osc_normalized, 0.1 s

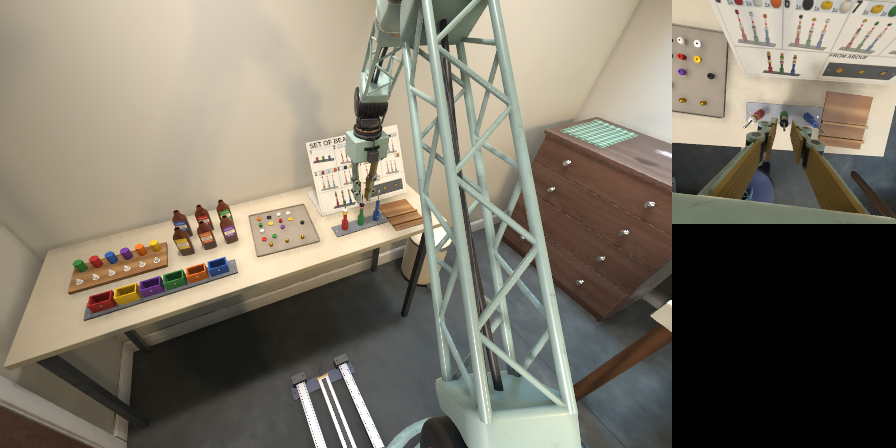R 839 -252 151, 1 0 -100, -4 -100 0, 28. Camera 58 178 803, 69 -28 -67, -38 -92 0

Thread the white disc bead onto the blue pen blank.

[0.023, 0.031, 0.063, 0.000, 0.000, 0.000, 0.68]
